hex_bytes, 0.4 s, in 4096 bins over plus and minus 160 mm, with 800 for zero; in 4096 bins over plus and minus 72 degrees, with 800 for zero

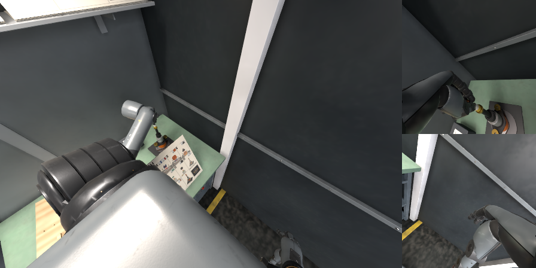R 305 711 -22, -1 100 1, 64 0 76, 96, tips 17 -13 122, 29 106 123, 6 107 125, -18 107 121. L -279 572 545, -1 100 4, 5 4 -100, 0, tips 17 -39 123, 24 -54 124, 6 -56 124, -13 -42 57. Base. Head 40 52. Camera 1654, 0 78 62, 100 0 0

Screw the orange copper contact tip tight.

8008008008008008000008008008008008008008008008008008008007EF80E80180082DC22FFF800800800800800800800800800800800800800800800800800
